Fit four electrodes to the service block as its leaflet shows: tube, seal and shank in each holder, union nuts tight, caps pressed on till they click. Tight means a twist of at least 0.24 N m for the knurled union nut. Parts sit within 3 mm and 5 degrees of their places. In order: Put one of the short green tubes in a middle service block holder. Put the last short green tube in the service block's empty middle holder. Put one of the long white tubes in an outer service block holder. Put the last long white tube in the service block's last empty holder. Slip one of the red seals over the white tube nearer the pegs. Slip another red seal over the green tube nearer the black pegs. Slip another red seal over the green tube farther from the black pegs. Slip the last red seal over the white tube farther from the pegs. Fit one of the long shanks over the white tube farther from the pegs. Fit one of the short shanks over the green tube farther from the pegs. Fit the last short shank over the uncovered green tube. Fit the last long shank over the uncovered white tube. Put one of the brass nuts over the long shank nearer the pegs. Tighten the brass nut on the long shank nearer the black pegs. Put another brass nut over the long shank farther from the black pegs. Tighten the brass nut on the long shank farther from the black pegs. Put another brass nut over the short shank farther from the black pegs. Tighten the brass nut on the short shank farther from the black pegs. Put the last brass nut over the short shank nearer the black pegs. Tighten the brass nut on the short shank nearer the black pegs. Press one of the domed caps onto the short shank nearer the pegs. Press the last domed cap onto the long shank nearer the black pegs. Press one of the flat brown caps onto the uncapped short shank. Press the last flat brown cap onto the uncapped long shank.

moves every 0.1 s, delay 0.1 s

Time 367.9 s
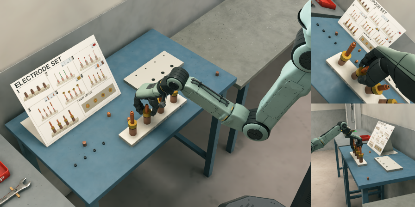C547 R493827541500600500414500551026t515531648i532577650m508577650r487549576e597799500

R500499500500518499500t510530490i497484495m500485494r500500497
R500499500500519499500t511532490m499485494r500501497
R499499500501517500500t513531489i496484494r500501497
R500499500501511500500r500501497
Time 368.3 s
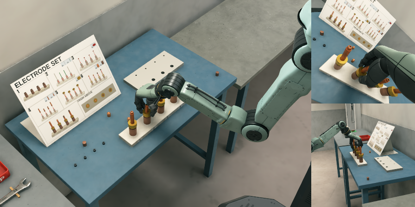C547 R493827541500600500431500573025t512532648i532575650m508577650r487550572e595799498

Rt516532490r500501497
hold
Rt515532490m499484493r500501498
R501499501500502500500
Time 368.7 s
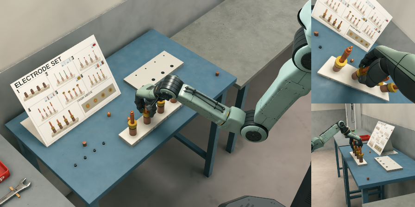C547 R493827541500600500436499577025t514532648i531575650m508577650r487551568e594798498

R501500501500510500500t515532489
R501500501500519499500
R501500501500523499500
R502500502500524500500t516532489m499483493
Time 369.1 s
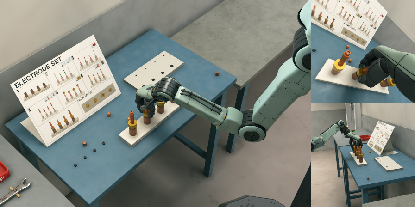C547 R492827540500600500450500587025t514532648i531574649m508578650r487551567e592798497

R502499502500525500500
R504500502500525499500i497488496m499481492
R506500502499525499500t502527491i498488496m499478491
R508499501499523498500t490519493m499482493
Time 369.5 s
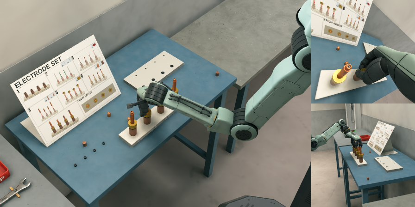C547 R490827541499600501483499599002t534552643i529568648m508577649r487551567e584795497

R509499498500514498500t490509497i499490497m499483494
Rm499483494
R509500496t490511496i499491497m499482493
Rt490512496i498490497m498481493
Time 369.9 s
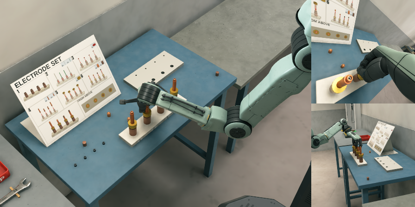C547 R491827542499600501500499600000t534555643i530565648m509575650r487551567e578793497

Rt494511496
Rt493502499i499497498m498488495r500499503
Rt490485504i501511501m499501498r500497507
Rt488472506i501518502m500510499r500498510
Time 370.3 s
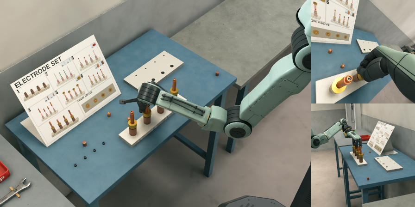C547 R491827542499600501500499600000t534555643i530565648m508575651r487550569e578793497

Rt487468506i501518501m500511499r500498508
Rt481464506i500511500m500509500r500500505
Rt478461505m500503500
Rt475458505
